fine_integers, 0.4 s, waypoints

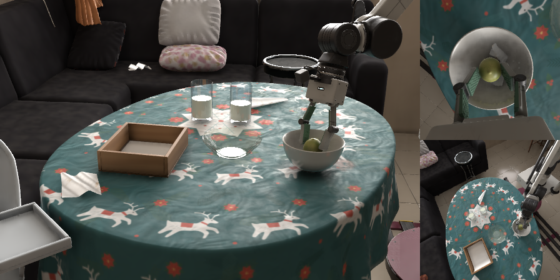R 536 314 785, 18 28 -94, 78 -62 -4, 42. Camera 655 1503 1268, 10 -92 -38, -99 -11 1
53597,31364,78482,-26454,-12584,-4227,4227

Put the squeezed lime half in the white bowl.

53568,31366,76068,-26362,-12761,-4215,3684
